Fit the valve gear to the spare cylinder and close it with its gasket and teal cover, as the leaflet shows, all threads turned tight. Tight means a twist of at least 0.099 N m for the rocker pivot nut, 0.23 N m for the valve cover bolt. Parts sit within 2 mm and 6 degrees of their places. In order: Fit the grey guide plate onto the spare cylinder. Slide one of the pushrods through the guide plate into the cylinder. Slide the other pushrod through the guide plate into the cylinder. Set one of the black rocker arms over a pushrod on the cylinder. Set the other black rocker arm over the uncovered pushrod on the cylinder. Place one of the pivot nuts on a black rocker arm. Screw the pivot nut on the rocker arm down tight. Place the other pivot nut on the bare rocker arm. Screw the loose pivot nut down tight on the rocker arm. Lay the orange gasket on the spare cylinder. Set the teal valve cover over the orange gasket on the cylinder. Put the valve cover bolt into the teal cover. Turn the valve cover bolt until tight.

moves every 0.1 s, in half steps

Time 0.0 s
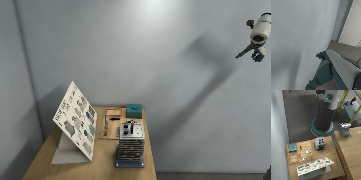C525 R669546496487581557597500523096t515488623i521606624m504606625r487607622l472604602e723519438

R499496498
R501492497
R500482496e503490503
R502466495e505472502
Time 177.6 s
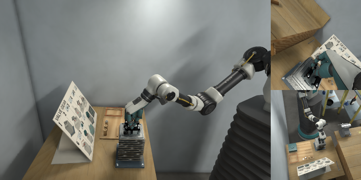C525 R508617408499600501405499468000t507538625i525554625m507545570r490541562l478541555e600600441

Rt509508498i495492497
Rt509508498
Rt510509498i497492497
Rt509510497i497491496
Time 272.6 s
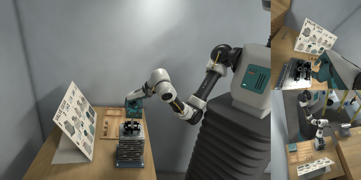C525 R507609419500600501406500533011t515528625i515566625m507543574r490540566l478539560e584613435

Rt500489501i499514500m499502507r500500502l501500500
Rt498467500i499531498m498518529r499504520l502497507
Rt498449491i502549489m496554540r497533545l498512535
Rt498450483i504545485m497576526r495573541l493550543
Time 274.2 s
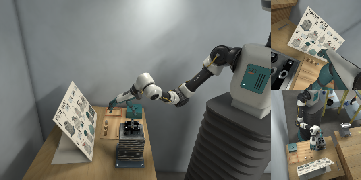C525 R493625442502600506401501510096t515480619i521612620m504615619r488617616l473610598e578610478

R476554579499488498500t500508502i500497501m500499500l499503498
R476552584497488499500t500499499i500501500m500500501
R477548588497488499500t501500500i500501500m500501500
R479542591497490499500t500496499i500503499m500501501
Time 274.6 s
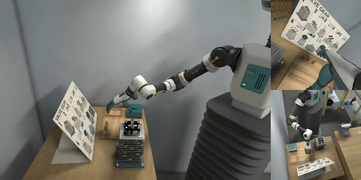C525 R488637460503600505400503501096t515479618i521614619m504616620r488617616l472613596e577596504

R479536591496492500500t501499500
R478530596496494501500t500499499
R478524596496494501500
R476518596497496503500
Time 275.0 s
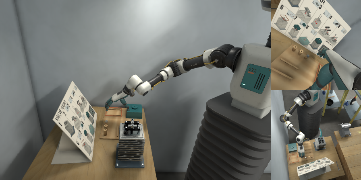C525 R483645480504600502400504495096t516478618i521615619m504616620r488617616l472613596e575577519

R474516597498498505500
R475516593498498505500
R474524591498498505500
R478540579498498507500
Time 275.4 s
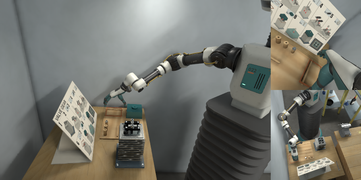C525 R477649501501600500400501494096t515478617i521615619m504616620r488617616l472613596e574570522

R484548555
R495532526
R499508503501500502500
hold
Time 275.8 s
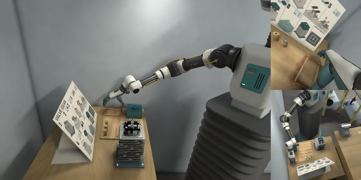C525 R474657509498600500400498493096t515478617i521615619m504616620r488617616l472613596e575579517

hold
hold
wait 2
R503494497
hold
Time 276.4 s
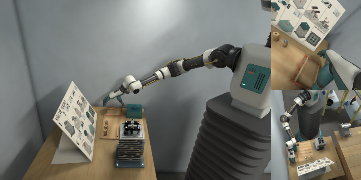C525 R474656508498600500400498493096t515478617i521615619m504616620r488617616l472613596e575579517

hold
hold
R502514499
R504532500
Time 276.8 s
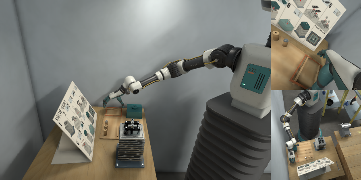C525 R474659509498600500400498493096t515478617i521615619m504616620r488617616l472613596e575580517

R504540499
R504534499
R503526497
R503520497
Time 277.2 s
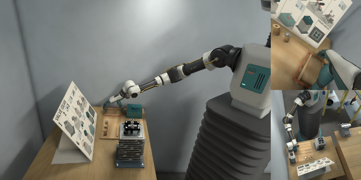C525 R475666509498600500400498493096t515478617i521615619m504616620r488617616l472613596e575588511

R501516497
R501512497
hold
R504498499
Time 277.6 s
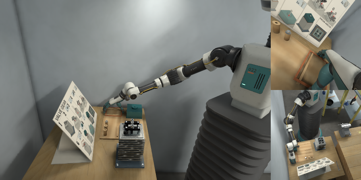C525 R474669509498600500400498493096t515478617i521615619m504616620r488617616l472613596e575590508

hold
hold
R501496497
Rt500504502i500494503m500494503r500496503l500495504
hold
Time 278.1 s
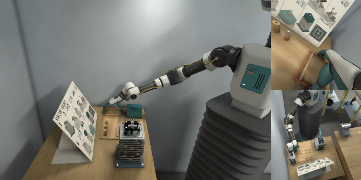C525 R474669509498600500400498493096t515479618i521614620m504615621r488616616l472612597e575590508

Rt500504502i500495503m500494503r500495503
Rt500500501i500499501m500498501r500494503l500496503
Rt500503501i500498500r500494503l500496503
Rt500509503i500495501m500497500
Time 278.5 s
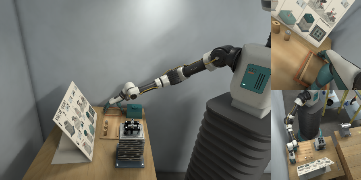C525 R474669509498600500400498493096t515480619i521610622m504612623r488609620l472606601e575590508

Rt500513504i500494502m500496500r500499500
Ri500494502r500497501
Rt499512503i500491504m500495502l500498501
Ri500489504m500493502r500496501
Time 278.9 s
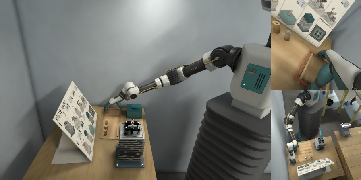C525 R474669509498600500400498493096t516484621i521611621m504611623r487611620l472604602e574590508

Rr500495501
R502498499t498509502
hold
R501494497
R503492497
